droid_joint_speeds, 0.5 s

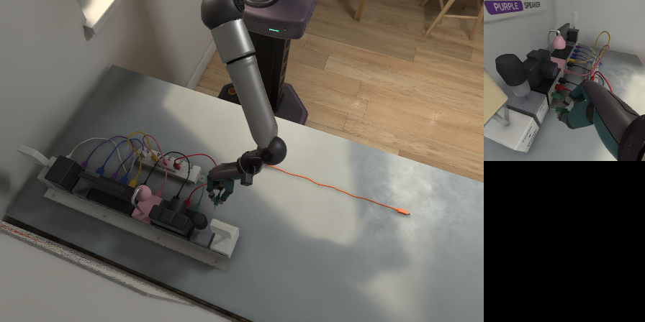R joints -5 73 35 67 87 -73 -8, 708 119 867, 53 0 -85, 1 -100 0, 0, tips 15 36 124, 16 57 126, 7 45 62, -10 43 56, -22 42 51. Torso joints 733. Base. Camera 969 316 1797, -39 -17 -90, -37 93 -1

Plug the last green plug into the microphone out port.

[-0.04, 0.14, -0.03, -0.17, -0.03, 0.04, -0.04, 1.00, -0.001, -0.017, 0.010, -0.003, 0.017, 0.009, 0.000, 0.000, 0.000, 0.000, 0.000, 0.000, 0.000, 0.000, 0.000, 0.000, 0.000, 0.000, 0.000]
